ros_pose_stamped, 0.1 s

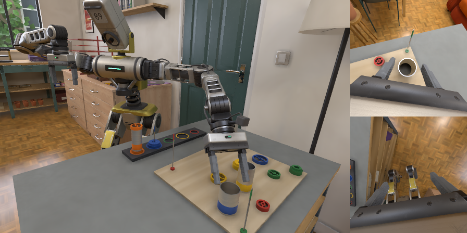R 312 -139 264, 0 0 -100, 0 -100 0, 110. L 574 642 108, 57 29 -77, 46 -89 0, 70. Base. Camera 1043 619 427, -91 -27 -32, -30 95 4
right_pose: {position: {x: 0.3116, y: -0.1389, z: 0.2636}, orientation: {x: -1.000, y: 0.001, z: 0.000, w: 0.001}}
right_gripper: {position: 0.1100}
left_pose: {position: {x: 0.5737, y: 0.6420, z: 0.1075}, orientation: {x: -0.913, y: -0.222, z: -0.332, w: 0.079}}
left_gripper: {position: 0.0697}
base: {forward: 0.0000, left: 0.0000, turn_left: 0.000}

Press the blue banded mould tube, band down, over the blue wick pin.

left_pose: {position: {x: 0.5729, y: 0.6404, z: 0.0965}, orientation: {x: -0.914, y: -0.222, z: -0.331, w: 0.079}}
